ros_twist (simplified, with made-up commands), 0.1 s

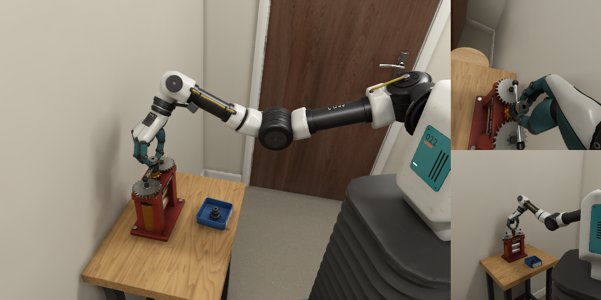R 654 -330 248, 0 0 -100, 76 65 0, 20, tips 15 30 123, 24 66 125, 6 63 124, -10 40 64, -21 39 58. Base. Camera 580 413 789, -15 -81 -57, -99 16 4

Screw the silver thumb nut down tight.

twist: {linear: {x: 0.004, y: 0.003, z: 0.005}, angular: {x: 0.01, y: 0.01, z: -1.64}}
gripper: {position: 0.004}
thumb: {thumb_x: 0.007, thumb_y: 0.022, thumb_z: -0.015}
index: {index_x: -0.010, index_y: -0.023, index_z: -0.006}
middle: {middle_x: -0.002, middle_y: -0.021, middle_z: -0.001}
ring: {ring_x: 0.000, ring_y: 0.000, ring_z: -0.011}
little: {little_x: 0.000, little_y: 0.000, little_z: 0.000}
cmd_vel: {linear: {x: 0.000, y: 0.000}, angular: {z: 0.00}}
